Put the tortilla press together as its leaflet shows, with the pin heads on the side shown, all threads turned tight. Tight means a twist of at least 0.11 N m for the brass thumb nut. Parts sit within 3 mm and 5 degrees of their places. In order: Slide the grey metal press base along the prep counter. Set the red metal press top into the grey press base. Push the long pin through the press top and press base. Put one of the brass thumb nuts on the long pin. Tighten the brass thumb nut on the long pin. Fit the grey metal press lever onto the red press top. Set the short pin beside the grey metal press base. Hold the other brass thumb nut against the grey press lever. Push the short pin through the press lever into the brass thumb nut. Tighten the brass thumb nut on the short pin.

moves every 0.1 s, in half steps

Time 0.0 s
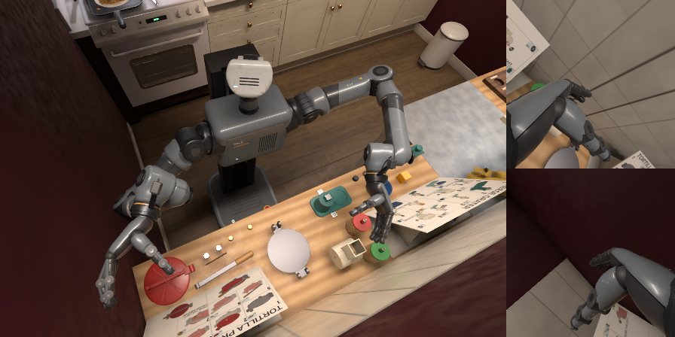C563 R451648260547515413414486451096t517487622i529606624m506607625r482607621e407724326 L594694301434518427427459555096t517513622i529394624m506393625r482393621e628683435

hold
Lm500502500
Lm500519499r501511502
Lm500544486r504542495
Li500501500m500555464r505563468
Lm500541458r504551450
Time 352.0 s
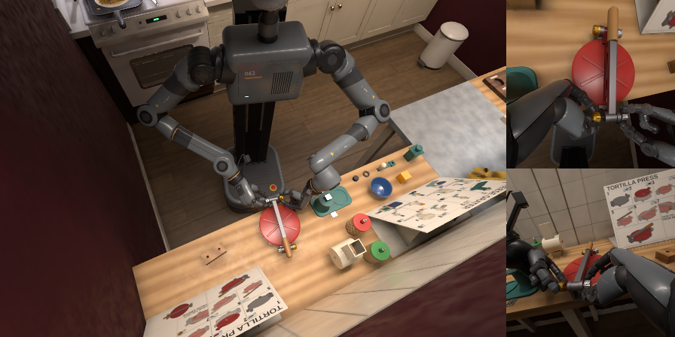C563 R525753342577564497505490401005t517532624i525563625m506544567r487541560e413714417 L543755347421551534471421554006t516470624i525440624m506456566r487459560e630706417

L494500499500500497500
R503500500500498500500 L494498499
L494498499
R503500500502498499500 L494500499
R503498500503498500500 L494500499499500498500
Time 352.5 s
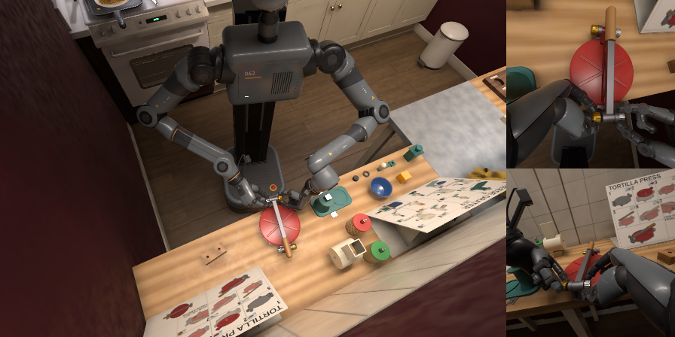C563 R526753342577564498507490401005t517532624i525563625m506544567r487541560e413714416 L542755347422552534470421554006t516470624i525440624m506456566r487459560e629706416

R504498499514498502500 L497498500486500495500
R503498498528500507500 L498498501472500493500
R504498495547500513500i500495499e486414391 L498498504457500489500t500495499m500500501
R505500494559500516500t502506498i499494498 L499496506446500488500t500494498i500506498
R502502493564500519500t503508498i499493498m500500499r500501498 L499496506440500487500t500493498i499508497m500500499r500499499
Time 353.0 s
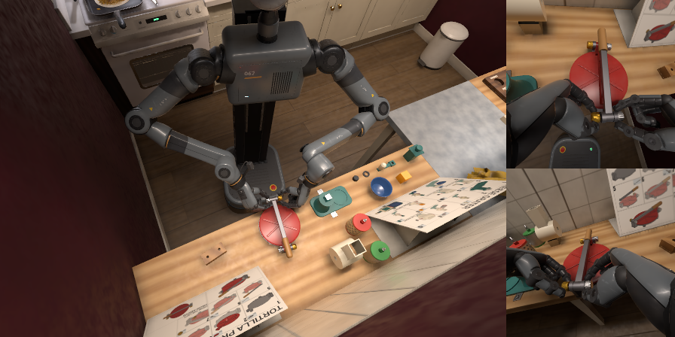C563 R526753342573566519506522403005t516531624i525562624m506544567r487541560e411698395 L542755346427566517465443574006t515470624i525440624m506456567r487459560e632708423

R501502494564498519500t503510498i499493498m500500498 L499496506439500485500t501492498i499509497m500500498r500499498
R501502494564498519500t503511497i499492498m500500497r500501498 L498498507439500485500t501491498i499510497m500500497
R500504493568500521500t503512497r500501498e546460431 L496498508436502488500m500499498r500499498e468558594
R502506493575500524500t503511497i499492497m500501498 L496498508429502485500e428582634
R503504498577498523500t504512497e568506444 L499500508429500485500t502491498e392586653
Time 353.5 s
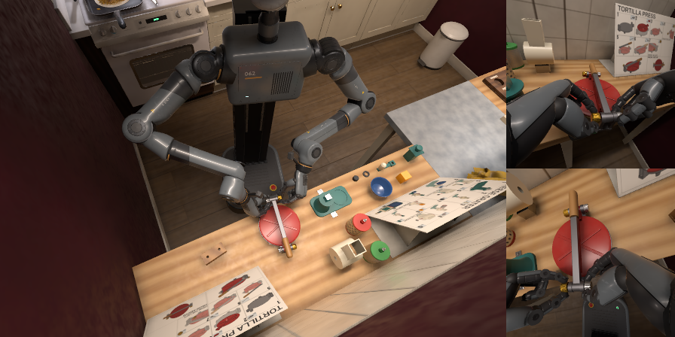C563 R526753340562553557497575434006t516530624i525561624m506545564r486543557e421683374 L541754346436573475462498593006t514470624i525441624m506455564r486457557e624721446

R504502502562498516500 L499502508443498487500m500500499
R505504506540498510500t504510497i499494498 L500504507463500490500
R504504509519498506500t501510497i499492498m500500501 L500502507482500496500
L501502504
R504502512503498500500 Lt502491498i500507497
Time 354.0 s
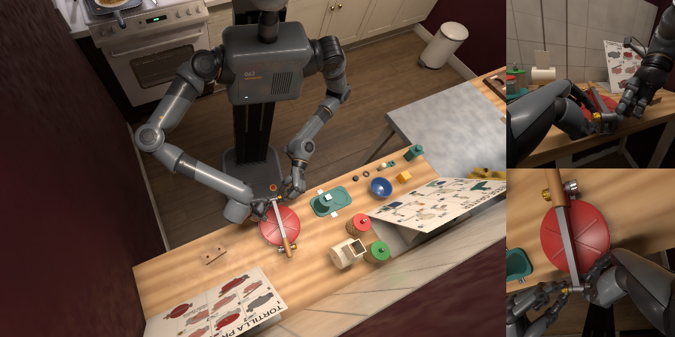C563 R526753339559538571490591460005t516532623i525562624m506545564r486543557e430685368 L541754346441566454463528588006t515471624i525441624m506455563r486457557e609729465

Rt501511497i499491497m500500499
Lt501494499i500505498
Lt501495499i500503499m500500502r500501501
Lm500501503r500501502
L502498503m500501503
Lr500501502
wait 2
Rt502509497m500500501 Lt501497499i500503499m500500501
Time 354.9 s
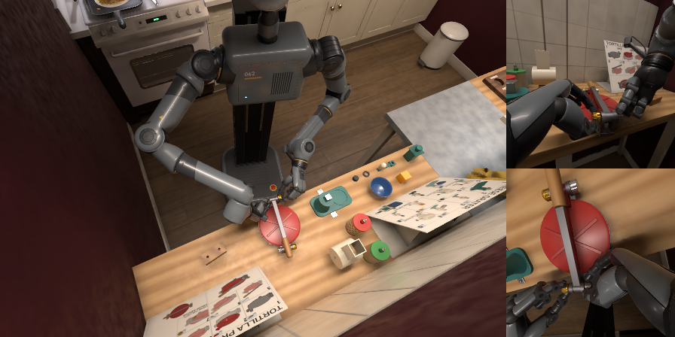C563 R526753339559538572490591460004t516533623i525562624m506545563r486543557e430685368 L541754347441566454463528588006t515470624i525440624m506456566r487459560e609729465

Rt501504499i499495499m500499504r500499503 Lt500499500i500501500m500500501
Rt501497500i500501500m500500506r500497507 Lt500501500i500499500m500500499
Rt500493500i500505500m500498508r500499507 Lt500502500i500498500m500500499
Rt500493500m500499508r500499506 Lt500502500i500498500
R504504512i500506501r500500504 Lt500503500i500497500
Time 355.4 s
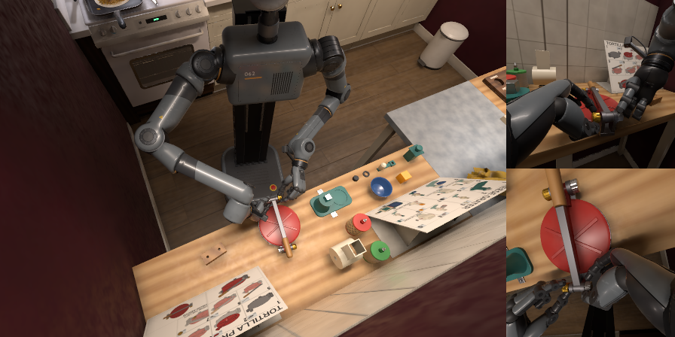C563 R526753340559538572490591460008t517528623i525563624m506544571r487541563e430685368 L541754347441566454463528588009t515472624i525438624m506456566r487459560e609729465

Rt500498500 Li500497500m500500503r500500502
Ri500506502 Lt501502500i500497501m500500506r500501504
L501500502i500497501m500500506r500501505
Lt501500500i500498500m500500505r500501504
R504504509497498500500i500504501 L501498502506500501500r500500503
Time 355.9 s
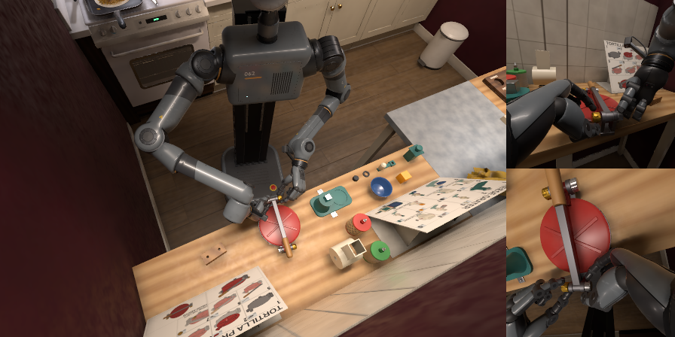C563 R526753340559538572490591460013t516525623i525567625m506543575r487541566e430685368 L541754347441566454463528588014t516475624i525433625m506456573r487460565e609729465

R503502510479498498500i500504501 L500496497522500503500m500500502
R503502510460498497500i500504501 L501496494541498505500e569472416
R502500509446496495500 L501496492562498506500
R498498507438496494500i500499500 L501498492575498507500e554460375
R496496505435498493500i500497499 L496498495575500507500
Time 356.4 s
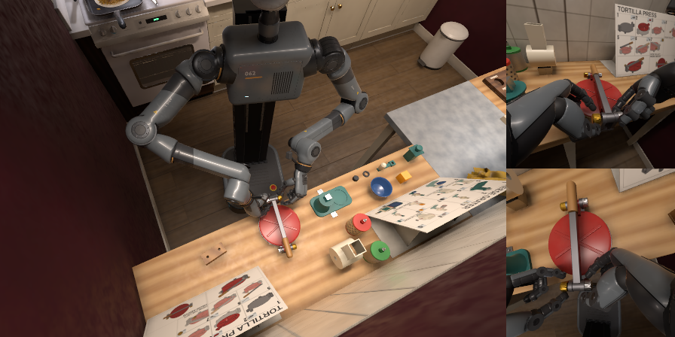C563 R526753341558561554493570429015t516525623i526571626m506543575r487541566e421682374 L542754346438577484461487591014t516475624i525433625m506456575r487460566e623722443

R498496507434498495500i500497499 L496498495572500506500
R500496510432498493500e463552560 L496498495572498506500
R501498512431496491500i500499500e471590584 L497500492575498507500
R500500510431498491500e480616610 L497500492573498508500
R499502508428498491500e496628635 L498500494562500506500e479476421
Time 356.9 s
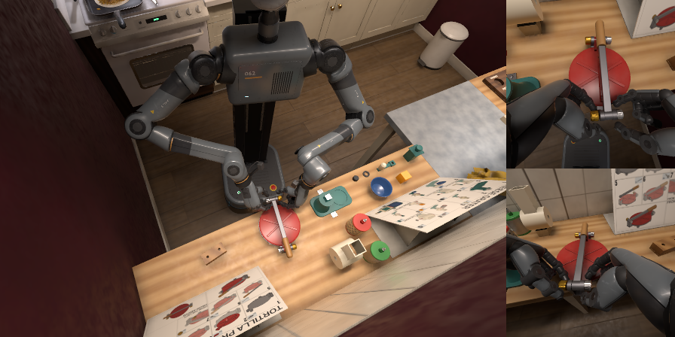C563 R526753342560579512499515401014t516525623i525568625m506543575r487541566e413699392 L541754347433566533462431562014t516475624i525433625m506456575r487460566e620717418

R496502508426498491500e514626659 L499500496548500504500
R493504508435500493500e523596645 L500500497528498504500
R493506508452502496500 L499500498511498502500
R498506504472500496500 L500500500
R498506501489500498500
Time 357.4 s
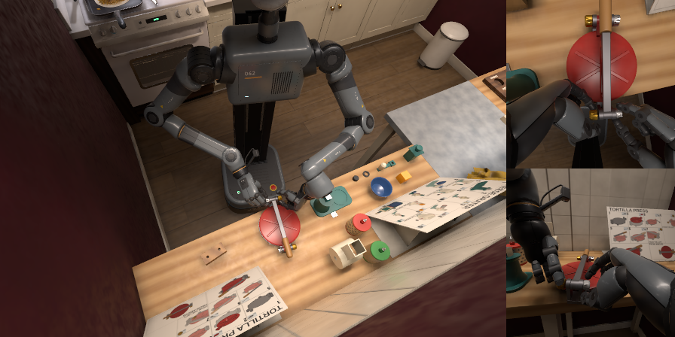C563 R525753342564572475500467406014t516525623i525567625m506543575r487541566e418720422 L540753347432555548464418543014t516475624i525433625m506456575r487460566e617715410

hold
hold
L500500500
hold
hold
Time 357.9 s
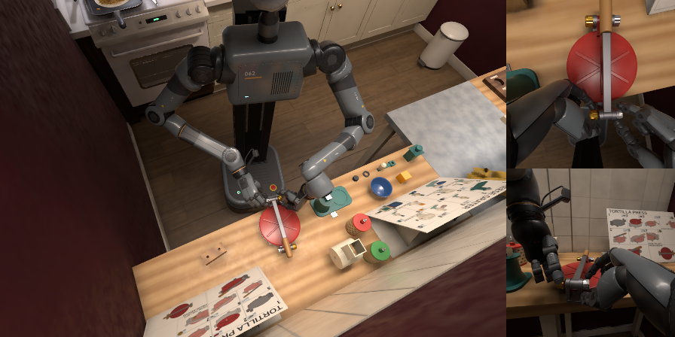C563 R525753342564572474500465406014t516525623i525567625m506543575r487541566e418720423 L541753347432555547464418543014t516475624i525433625m506456575r487460566e617715410

hold
L499500498
L499500498
L499500498
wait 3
R502498503
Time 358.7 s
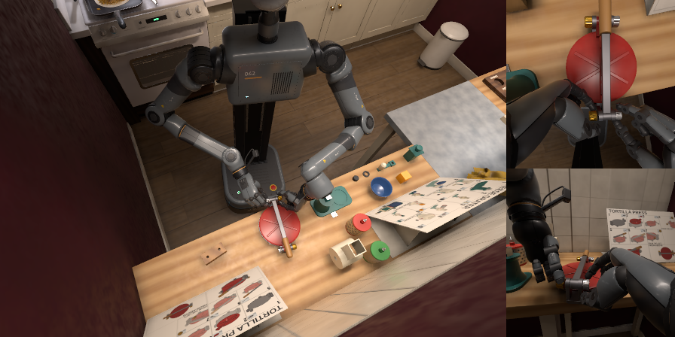C563 R525753342564572474500466406014t516525623i525567625m506543575r487541566e418720423 L540754346431555547464418543014t516475624i525433625m506456575r487460566e617715409

R504498505500502500500 L500502500500502500500
hold
R501500502
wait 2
Rt501502500i500497500 Lt501496500i500502500
Rt500504500i499495500 Lt501494500i500504500
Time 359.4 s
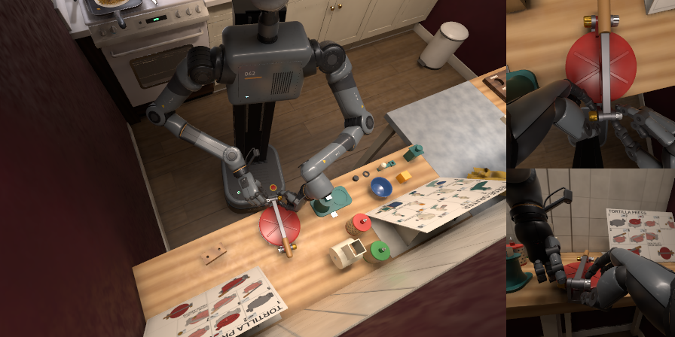C563 R526753343564572473499466406013t517525623i525567625m506543575r487541566e418721424 L540754346432555548464418544013t517474624i525433625m506456575r487460566e617715409

Rt500504500i499495500 Lt500494500
Rt500504500i500499500 Lt500495500i500504500
Rt500504500 Lt500495500i500504500
L500500503t500499500i500501500
Rt500504500 Lt501494498i500506498m500500499
